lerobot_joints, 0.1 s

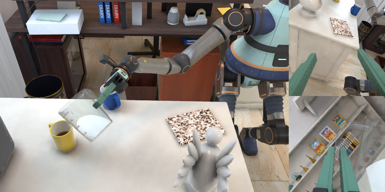R joints 40 47 34 58 -118 40 4, 559 -748 256, 94 -35 0, -22 -58 -78, 9. L joints 60 42 -40 92 -61 76 -23, 468 82 216, -4 -91 -41, -89 -15 43, 80. Torso joints 181. Camera 1149 -593 813, -75 -2 -66, -3 100 0
{"right_j1.pos": 39.7, "right_j2.pos": 47.4, "right_j3.pos": 33.6, "right_j4.pos": 57.5, "right_j5.pos": -117.6, "right_j6.pos": 39.6, "right_j7.pos": 3.9, "right_grip.pos": 12, "left_j1.pos": 60.3, "left_j2.pos": 42.2, "left_j3.pos": -40.5, "left_j4.pos": 92.1, "left_j5.pos": -60.6, "left_j6.pos": 75.9, "left_j7.pos": -23.1, "left_grip.pos": 100, "t1.pos": 181.5}

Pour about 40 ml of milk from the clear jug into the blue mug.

{"right_j1.pos": 45.7, "right_j2.pos": 48.0, "right_j3.pos": 31.3, "right_j4.pos": 50.1, "right_j5.pos": -115.3, "right_j6.pos": 38.4, "right_j7.pos": 1.2, "right_grip.pos": 0, "left_j1.pos": 60.2, "left_j2.pos": 42.2, "left_j3.pos": -40.4, "left_j4.pos": 92.1, "left_j5.pos": -60.5, "left_j6.pos": 76.0, "left_j7.pos": -23.1, "left_grip.pos": 100, "t1.pos": 181.6}
